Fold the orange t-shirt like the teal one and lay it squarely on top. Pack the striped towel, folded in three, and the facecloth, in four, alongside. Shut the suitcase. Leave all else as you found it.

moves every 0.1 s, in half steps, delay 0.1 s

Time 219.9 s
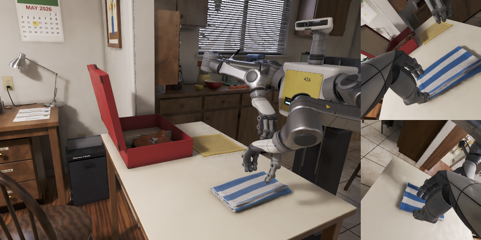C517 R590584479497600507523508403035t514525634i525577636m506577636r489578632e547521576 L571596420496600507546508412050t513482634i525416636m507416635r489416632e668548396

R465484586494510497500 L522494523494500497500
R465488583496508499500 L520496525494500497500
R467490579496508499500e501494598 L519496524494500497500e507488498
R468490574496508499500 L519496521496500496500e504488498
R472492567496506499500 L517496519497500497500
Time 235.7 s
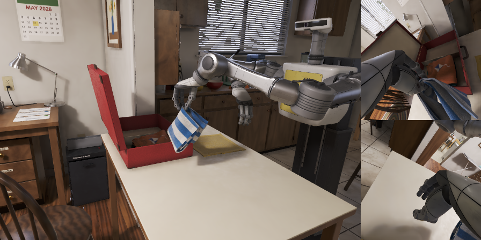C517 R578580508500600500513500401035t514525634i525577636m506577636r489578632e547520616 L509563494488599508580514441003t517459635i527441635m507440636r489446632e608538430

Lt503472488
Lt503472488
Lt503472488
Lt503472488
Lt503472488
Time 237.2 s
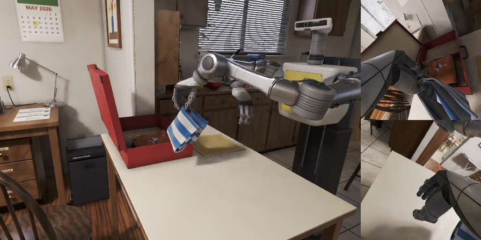C517 R578580508500600500513500401035t514525634i525577636m506577636r489578632e547520616 L509563494488599508580514441003t517459635i527441635m507440636r489446632e608538430

Lt503472488
Lt503472488
Lt503472488
Lt503472488
Lt503472488
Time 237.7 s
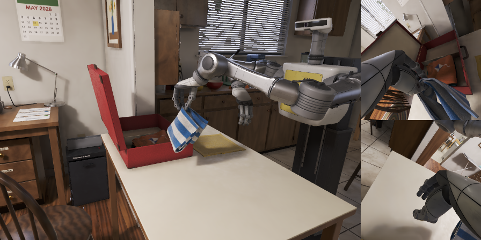C517 R578580508500600500513500401035t514525634i525577636m506577636r489578632e547520616 L509563494488599508580514441003t517459635i527441635m507440636r489446632e608538430

Lt503472488
Lt503472488
Lt503472488
Lt503472488
Lt503472488
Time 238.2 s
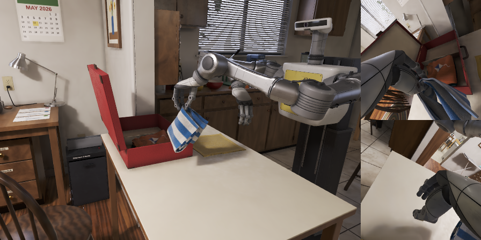C517 R578580508500600500513500401035t514525634i525577636m506577636r489578632e547520616 L509563494488599508580514441003t517459635i527441635m507440636r489446632e608538430

Lt503472488
Lt503472488
Lt503472488
Lt503472488
Lt503472488
Lt503472488
Lt503472488
Lt503472488
Lt503472488
Lt503472488
L506494500497500494500t503472488
L510492498494500489500t503472488
L513490498491498486500t503472488
L513490498490498485500t503472488
L516490498487500482500t503472488
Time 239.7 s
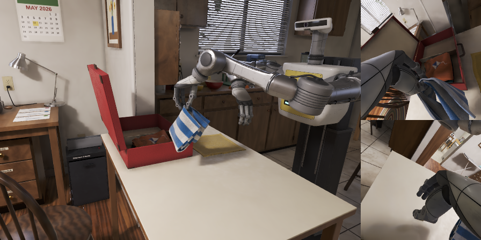C517 R578580508500600500513500401035t514525634i525577636m506577636r489578632e547520616 L511562493496600503581505441003t517459635i527441635m507440635r489446632e606534432

L517490497485500481500t503472488
L517488497485500481500t503472488
L515488495487500479500t503472488
L515488495485500478500t503472488
L517490497485500478500t503472488
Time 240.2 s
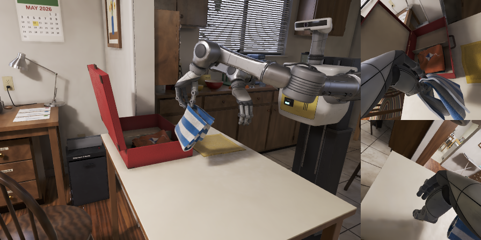C517 R578580508499600500513500401035t514525634i525577636m506577636r489578632e547520616 L515560491514599491580483442002t517459635i527441635m506441635r489446632e602526438

L517490497485500481500t503472488
L517490497485500481500t503472488
L515490495487500482500t503472488
L514492497488500483500t503472488
L513494498490500485500t503472488
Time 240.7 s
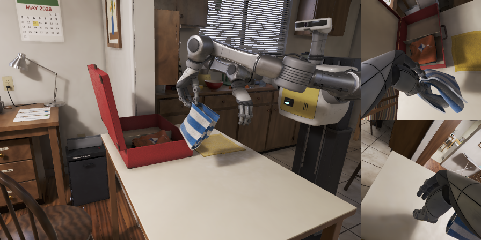C517 R578580508499600500513500401035t514525634i525577636m506577636r489578632e547520616 L519557490531593479575462445002t517460635i527441635m506441635r489447632e598520446

L513494498491500486500t503472488
L510494498494500492500t503472488
Lt503472488
L503498500497500500500t503472488
Lt503471488
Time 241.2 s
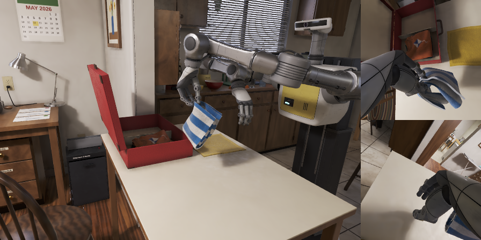C517 R578580508500600500513500401035t514525634i525577636m506577636r489578632e547520616 L521556489539588474571453447002t517460635i526441635m506441635r489447632e596517451

Lt503471488
Lt503471488
Lt503471488
Lt503471488
Lt503471488
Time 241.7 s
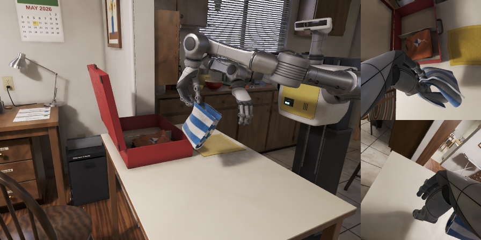C517 R578580508500600500513500401035t514525634i525577636m506577636r489578632e547520616 L521557489539588473571453448002t517460635i526441635m506441635r489447632e596517452

Lt503471488
Lt503471488
Lt503471488
Lt503471488
Lt503471488
Lt503471488
L507498496t503471488
L522500485501506499500t503471488
L537502472503510500500t503471488e519506457
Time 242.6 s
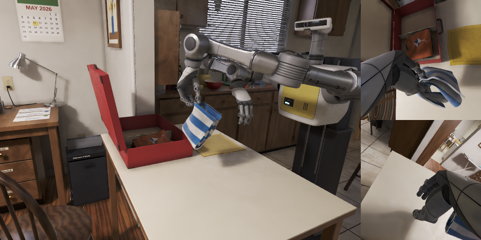C517 R578580508500600500513500401035t514525634i525577636m506577636r489578632e547520616 L522557489539588473571453448002t517460635i526441635m506441635r489447632e596517451

L544504462503512500500t503471488e528502447
L550506459503512500500t503471488e530508445
L550508459501514499500t503471488
L548508461501514499500t503471488
L551510460501516499500t503471488
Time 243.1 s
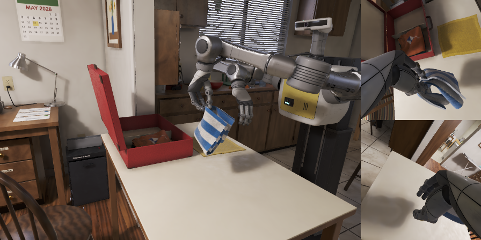C517 R578580508500600500513500401035t514525634i525577636m506577636r489578632e546521616 L533559479535589470564454438002t517460635i526441635m506441635r489447632e604519437

L553510459501516499500t503471488
L554512458501518499500t503471488
L551514458503518500500t503471488
L550516459503518500500t503471488
L550518459503518497500t503472488
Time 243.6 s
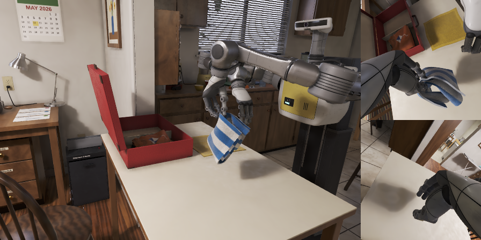C517 R578580508500600500513500401035t514525634i525577636m506577636r489578632e546520616 L546563468529590467554456428002t517459635i526441635m506441635r489447632e615523423

L548518461503520497500t503472488i496514494
L547520462501520499500t503472488
L546522463501520499500t503472488e542514468
L543522466503520500500t503472488i496515494e537510472
L539522471503522500500t503472488
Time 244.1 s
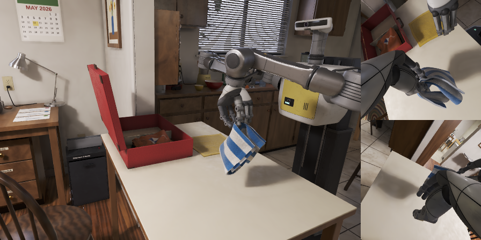C517 R578580508500600500513500401035t514525634i525577636m506577636r489578632e546520616 L558569457523590464539457419002t517459635i526441635m506441635r489447632e627527412

L535526472501520499500t503472488
L532528472501512499500t503472488m500507497
L530530474503506500500t503472488
L528534474t503472488
L526538475503500500500t503472488
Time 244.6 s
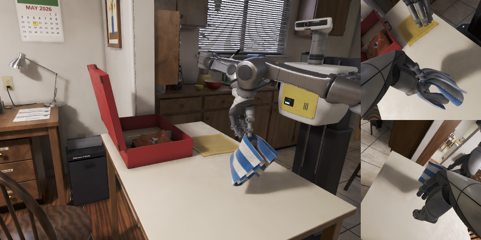C517 R578580508500600500513500401035t514525634i525577636m506577636r489578632e546520616 L566577449519591463529459414002t517459635i524440636m507442635r489447632e637531406

L523542478503498500500t503472488
L522540480503500503500t503472488
L518538484503500503500t503472488
L515536490t503472488
L511530494501500501500t503472488
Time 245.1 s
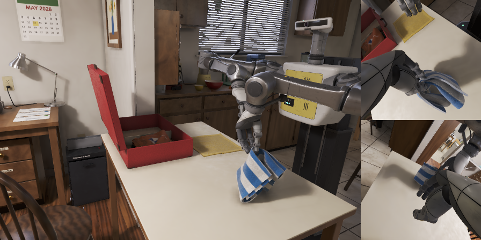C517 R578580508499600500513500401035t514525634i525577636m506577636r489578632e546520616 L572588443518592466530462413002t517459635i524440636m507441635r489447632e646537402

L506524497504500501500t503472488
L500520503506500503500t503472488
L499520507504500504500t503472488
L496518513504500504500t503472488
L495514514506500503500t503472488
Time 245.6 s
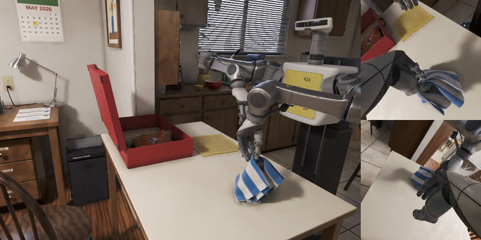C517 R578580508499600500513500401035t514525634i525577636m506577636r489578632e546520616 L572595443516594469531466411002t517459635i524440636m507441635r489447632e649541401

L493512519506500503500t503472488
L492512520t503472488
L491510521503500503500t503472488
L491508524504500504500t503472488
L489506526504500504500t503472488
